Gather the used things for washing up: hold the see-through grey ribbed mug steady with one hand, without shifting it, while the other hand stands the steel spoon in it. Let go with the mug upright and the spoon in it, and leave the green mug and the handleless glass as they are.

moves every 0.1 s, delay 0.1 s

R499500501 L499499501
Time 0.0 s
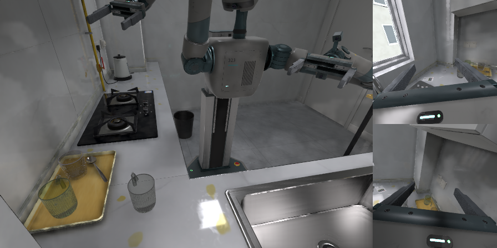C531 R430507437467529410406488531128e515450457 L595541391430507429429493570128e718563464

R499502501 L499502501
R499508501e501510498 L499508501e500509500
R499517501e501519499 L499517501e500518500
R500526501e500526499 L500525501e500526500
R500531501e498526498 L500530501e500530501
R500530502e497526498 L500529501e500529501
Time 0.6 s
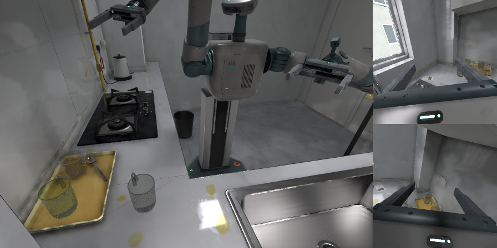C531 R430512437467529410406488531128e515455457 L595546391430507429429493570128e718569464

R499526502e499526498 L499526502e500527500
R499523502e501526498 L499523501e500525499
R499521501e503526498 L499521501e500523499
R499517501e506524499 L499516501e500518498
Re505515499 Le500510499
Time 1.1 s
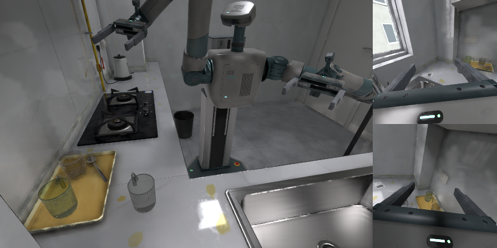C531 R430524437467529410406488531128e514466456 L595558391430507429429493570128e718581464

hold
hold
hold
hold
R497501497500502499500 L495502499
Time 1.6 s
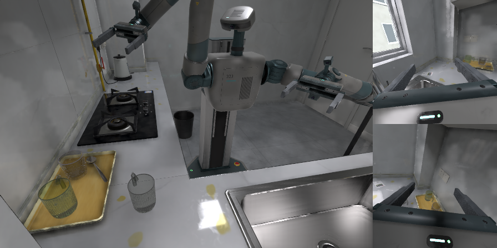C531 R430527437467529410406488531128e515470457 L595560391430507429429493570128e718583464

R492503493500504498500 L490506498500501499500
R484507486500508496500 L478512495500502499500
R475511479500512494500 L467518492501503498500
R469516472500516492500 L455523490501504498500
R466521466500518491500 L449526489501505498500
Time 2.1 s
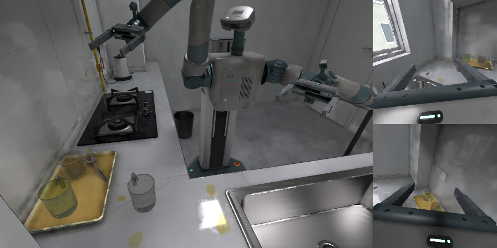C531 R425529433461531413408492539128e516473449 L589564389429508431430494571128e714586457

R469527463500519491500e512541440 L446528489501505498500
R475532462500520491460e519546441 L446528489501505498500
R482536462500520491460e526552443 L446528490501505497500
R487541464500520490460e530557446 L447528489501505497500
R493546467501520490460e534560452 L447529489501506497500
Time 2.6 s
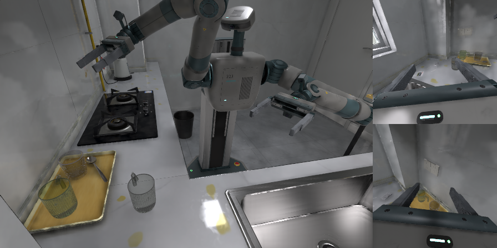C531 R413541415443539428423504564088e521491423 L565577383424512436436495576128e696596440

R498550472501520490461e537560459 L447528489501506498500
R503551477501520491500e538557468 L447528490501506497500
R506552483500520491500e538553476 L447528490501505497500
R508551489500520491500e536547483 L447528490501506497500
R509551495501520491500e532540489 L447528490501506497500
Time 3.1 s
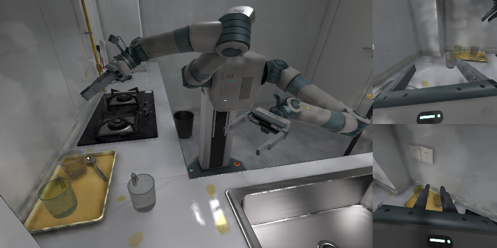C531 R412564402430550449447513584034e536516406 L541590376419516444442496582128e676602428

R509548498501520490500e527530494 L448529489501506497500
R509546499501520490500e520520499 L448529489501507497500
R506541496500520490500e513509501 L448528489501507496500
R503538493501520490500e505498503 L448527489501507496500
R499533489501519490500 L448527490501507496500
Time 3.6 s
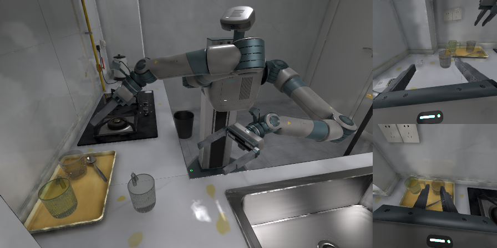C531 R416586400426561472478517596034e547528404 L517604371414521453451497587128e657603420

R498529487500519490500 L449527490501508496500e454481486
R497526486500519491500 L449527491501509495500e451469485
R498526487500519491500 L449527491501510495500e446455485
R498526488500520490500 L452525492501511494500e440439486
R498525491500520490500e485541479 L457522492501511494500
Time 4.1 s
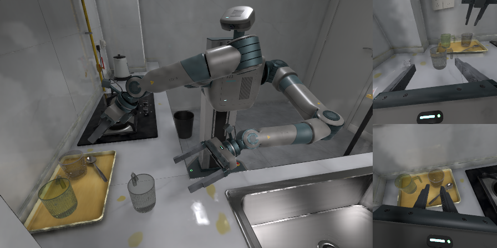C531 R415600394431572494510517598034e543528402 L493617366411528465463498593128e635592412

R500524493500520490500e482540481 L469514493500508495500
R500522494500520490500e478536483 L481507495499505496500
R502521495501520491500e474532485 L492502498
R503519495501520491500 L498500500500501499500
R503518497500520491500
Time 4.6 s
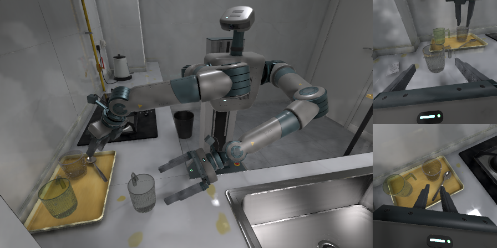C531 R414611389445582515542512590034e535544394 L479623362409534476475500597128e613568411

R503517498500520490500
R503515500500519491500
R503513500500516492500
R503509500500512494500
R502505500500508496500
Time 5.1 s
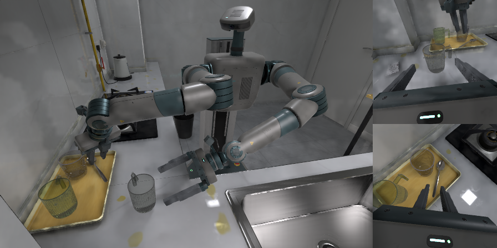C531 R415619388463588530567503574034e522551390 L479624362409534477475500597128e612567411

hold
R501500501
hold
hold
hold
hold
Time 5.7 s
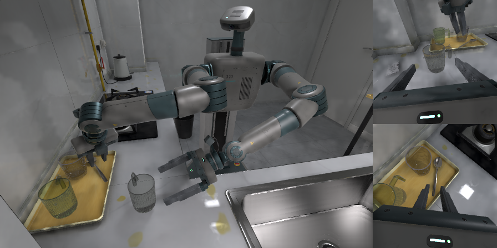C531 R416621388469589533572500569034e519552389 L479624362409534477475500597128e612567411

hold
R501497502 L502498503
L502497504
hold
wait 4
Le499503500
